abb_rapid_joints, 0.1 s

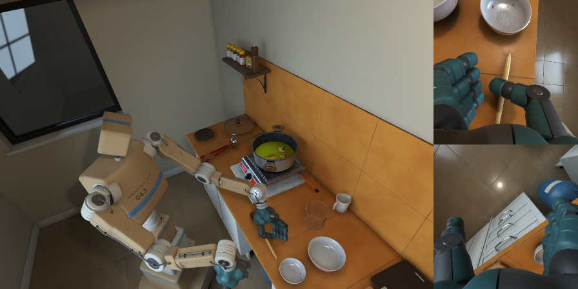R joints 56 16 62 18 -116 -80, 662 -243 161, 0 0 -100, 0 100 0, 156, tips 0 -96 181, 43 93 184, 14 93 184, -14 93 184, -43 93 184. L joints 54 7 43 -144 70 -120, 763 59 64, 34 -47 -82, -62 -76 18, 19, tips 0 -15 162, 43 -60 183, 14 -60 183, -14 -60 183, -43 -60 183. Torso joints 637. Camera 905 -618 1289, -37 69 -62, 92 36 -14
T_ROB_R: MoveAbsJ [56.2,16.0,62.3,18.3,-116.4,-80.5], vmax, fine, tool0;
T_ROB_R: g_MoveTo 156.4;
T_ROB_R: Set_thumb [0.0,-95.8,180.6];
T_ROB_R: Set_index [42.7,92.9,183.7];
T_ROB_R: Set_middle [14.2,92.9,183.7];
T_ROB_R: Set_ring [-14.2,92.9,183.7];
T_ROB_R: Set_little [-42.7,92.9,183.7];
T_ROB_L: MoveAbsJ [54.4,6.8,43.1,-143.7,69.8,-120.0], vmax, fine, tool0;
T_ROB_L: g_MoveTo 19.2;
T_ROB_L: Set_thumb [0.0,-15.0,162.0];
T_ROB_L: Set_index [42.7,-60.0,183.4];
T_ROB_L: Set_middle [14.2,-60.0,183.4];
T_ROB_L: Set_ring [-14.2,-60.0,183.4];
T_ROB_L: Set_little [-42.7,-60.0,183.4];
Set_torso [636.6];

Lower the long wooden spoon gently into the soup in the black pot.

T_ROB_R: MoveAbsJ [56.2,16.0,62.2,18.4,-116.4,-80.5], vmax, fine, tool0;
T_ROB_L: MoveAbsJ [55.2,4.9,41.6,-143.7,68.4,-119.9], vmax, fine, tool0;
T_ROB_L: g_MoveTo 19.5;
T_ROB_L: Set_thumb [0.0,-15.4,161.7];
T_ROB_L: Set_index [42.7,-60.0,183.3];
T_ROB_L: Set_middle [14.2,-60.0,183.3];
T_ROB_L: Set_ring [-14.2,-60.0,183.3];
T_ROB_L: Set_little [-42.7,-60.0,183.3];
